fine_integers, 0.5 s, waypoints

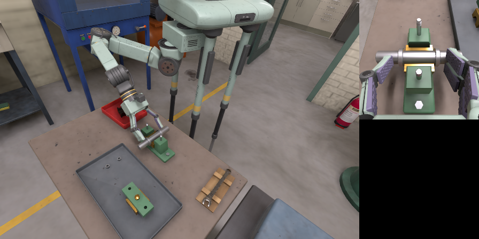R 491 338 70, -21 73 -65, 96 28 0, 86. Base. Camera 688 808 620, -42 -60 -69, -86 50 8
49149,33848,7039,-14278,-18951,-6505,8588,0,0,0

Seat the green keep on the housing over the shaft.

49320,34061,11015,-14281,-18952,-6496,8586,-15,4,-1
